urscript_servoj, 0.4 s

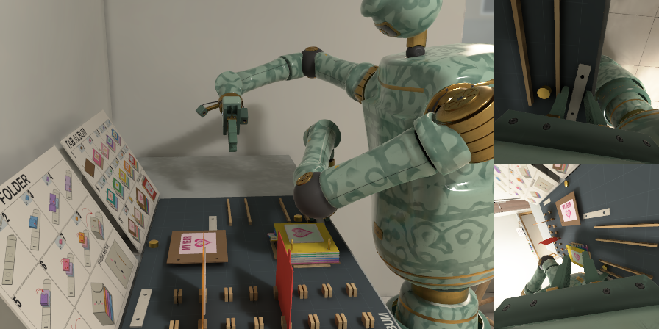R joints 135 70 -132 103 -50 71 168, 474 -257 978, -1 77 -64, 1 -63 -77, 22. L joints 66 -21 -89 92 104 -131 58, 253 -176 801, -1 -1 -100, -99 15 1, 30. Torso joints 240. Base. Camera 521 1000 1266, -7 -96 -26, -100 7 0
servoj([2.3513, 1.2166, -2.3012, 1.8001, -0.8673, 1.2424, 2.9315]) # right
rq_move(204) # right
servoj([1.1553, -0.3718, -1.5521, 1.6070, 1.8185, -2.2821, 1.0061]) # left
rq_move(186) # left
set_torso([0.240])
set_base([0.000, 0.000, 0.0000])

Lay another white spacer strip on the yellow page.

servoj([1.1547, -0.3725, -1.5539, 1.6071, 1.8175, -2.2810, 1.0070]) # left
rq_move(244) # left
set_base([0.000, 0.000, -0.0005])
